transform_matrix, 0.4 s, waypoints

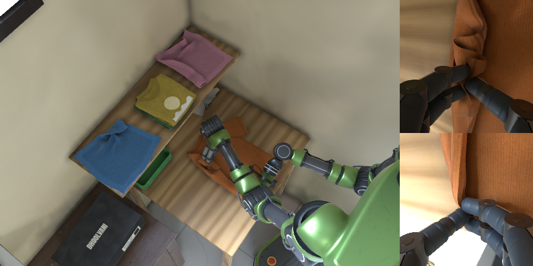R 358 125 836, -14 46 -88, 26 -84 -48, 0, tips 0 -6 145, 12 4 147, -12 4 147. L 610 175 854, -14 46 -88, 12 -87 -47, 0, tips 0 7 146, 12 -5 147, -12 -5 148. Base. Camera 60 567 2493, 37 -24 -90, -61 -79 -4
right matrix: 0.956 0.258 -0.138 0.358 0.293 -0.840 0.456 0.125 0.002 -0.477 -0.879 0.836; gripper: 0.000; thumb: 0.000 -0.006 0.145; index: 0.012 0.004 0.147; middle: -0.012 0.004 0.147
left matrix: 0.983 0.118 -0.144 0.610 0.172 -0.873 0.457 0.175 -0.072 -0.474 -0.878 0.854; gripper: 0.000; thumb: 0.000 0.007 0.146; index: 0.012 -0.005 0.147; middle: -0.012 -0.005 0.148
base: 0.000 0.000 0.000

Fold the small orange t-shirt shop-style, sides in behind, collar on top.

right matrix: 0.956 0.242 -0.167 0.361 0.294 -0.780 0.552 0.118 0.004 -0.576 -0.817 0.830; thumb: 0.000 0.024 0.125; index: 0.012 -0.022 0.131; middle: -0.012 -0.023 0.131
left matrix: 0.985 0.033 -0.167 0.614 0.121 -0.827 0.549 0.163 -0.120 -0.561 -0.819 0.836; thumb: 0.000 -0.026 0.124; index: 0.012 0.020 0.132; middle: -0.012 0.023 0.131
